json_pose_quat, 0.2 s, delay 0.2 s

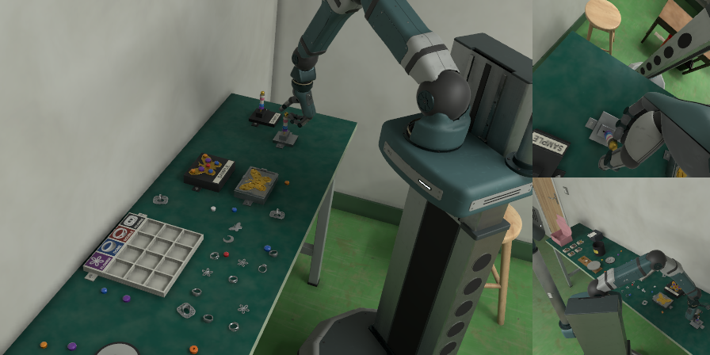R 106 -557 89, 29 -53 -80, -39 70 -60, 20, tips 14 3 125, 19 37 109, 5 39 107. Base. Camera 965 846 1083, -39 -70 -60, -89 45 6
{"arm": {"position": [0.106, -0.557, 0.089], "rotation": [0.080, -0.239, 0.917, -0.308], "gripper": 0.020, "thumb": [0.014, 0.003, 0.125], "index": [0.019, 0.037, 0.109], "middle": [0.005, 0.039, 0.107]}, "base": [0.000, 0.000, 0.000]}

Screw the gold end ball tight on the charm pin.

{"arm": {"position": [0.099, -0.571, 0.089], "rotation": [0.199, -0.595, 0.738, -0.248]}}
